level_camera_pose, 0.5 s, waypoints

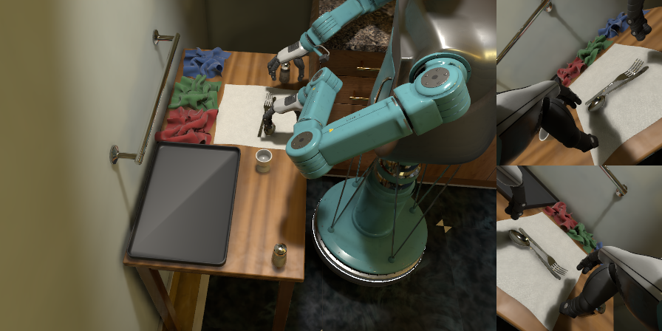R 130 1016 1118, 0 100 0, -100 0 10, 72, tips 15 3 124, 21 89 125, 4 92 125. L 112 1034 922, 0 100 0, 100 0 -9, 71, tips 15 -5 124, 21 -90 125, 5 -91 125. Base. Camera 1107, 0 81 59, 100 0 0
R533754529500600500400500510072t500500500i500500500m500500500 L528759480500600500600500491071t500500500i500500500m500500500 B500500500

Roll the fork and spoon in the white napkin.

R536758528500600500400500510051t500510500i500490500m500484500 L531762479500600500600500490050t500490500i500515500m500511500 B500501500
